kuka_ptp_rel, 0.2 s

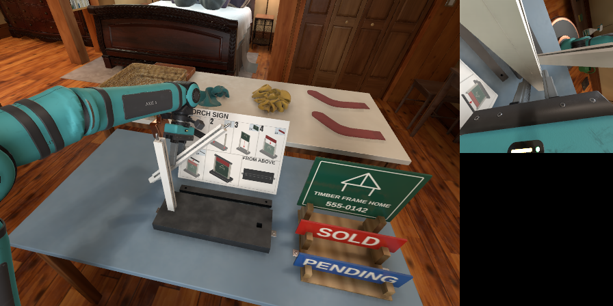R joints 16 15 92 -9 107 -91, 643 -198 199, -59 0 -81, -78 26 57, 24. Camera 121 -453 728, 75 11 -65, 18 -98 5

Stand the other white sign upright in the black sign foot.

PTP_REL {A1 3.70, A2 1.39, A3 -2.47, A4 -3.11, A5 0.43, A6 9.38}
GRIP(0.0)
